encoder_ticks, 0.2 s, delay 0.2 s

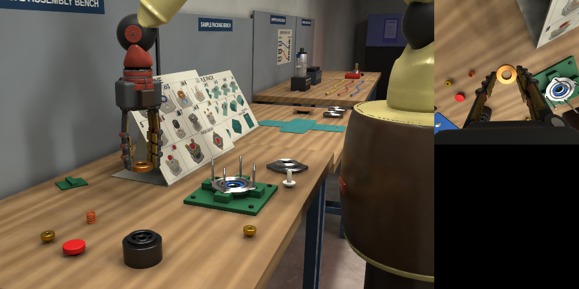R joints -6 27 38 72 0 42 -126, 673 65 110, 2 0 -100, -75 -66 -1, 50. Torso joints 329. Base. Camera 424 967 390, 8 -96 -26, -100 -8 0
1983,2356,2478,2869,2045,2522,619,50,329,0,0,2048

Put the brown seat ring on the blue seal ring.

1968,2171,2543,3065,2050,2458,724,42,329,0,0,2048
